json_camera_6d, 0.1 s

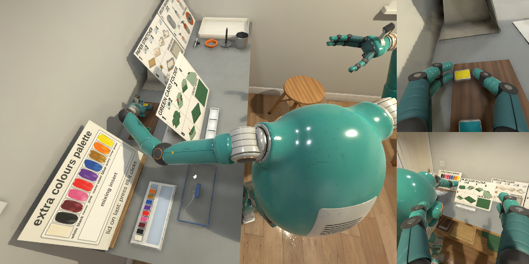R 530 -287 685, -97 23 6, -18 -88 43, 126, tips 0 -75 146, 12 74 147, -12 74 147. L -314 -166 1103, 13 -38 92, 97 25 -3, 37, tips 0 28 146, 12 -26 147, -12 -27 147. Base. Camera 847, -7 -53 -84
{"right": {"position": [0.530, -0.287, 0.685], "rotation": [-0.151, -0.409, -0.900, -0.181, -0.884, 0.432], "gripper": 0.126, "thumb": [0.000, -0.075, 0.146], "index": [0.012, 0.074, 0.147], "middle": [-0.012, 0.074, 0.147]}, "left": {"position": [-0.314, -0.166, 1.103], "rotation": [0.220, -0.889, -0.402, 0.967, 0.254, -0.033], "gripper": 0.037, "thumb": [0.000, 0.028, 0.146], "index": [0.012, -0.026, 0.147], "middle": [-0.012, -0.027, 0.147]}, "base": [0.000, 0.000, 0.000]}

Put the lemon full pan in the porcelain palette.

{"right": {"position": [0.530, -0.287, 0.685], "rotation": [-0.151, -0.408, -0.900, -0.181, -0.884, 0.431], "gripper": 0.126, "thumb": [0.000, -0.075, 0.146], "index": [0.012, 0.074, 0.147], "middle": [-0.012, 0.074, 0.147]}, "left": {"position": [-0.314, -0.166, 1.104], "rotation": [0.220, -0.889, -0.401, 0.967, 0.254, -0.033], "gripper": 0.033, "thumb": [0.000, 0.024, 0.146], "index": [0.012, -0.022, 0.147], "middle": [-0.012, -0.023, 0.147]}, "base": [0.000, 0.000, 0.000]}
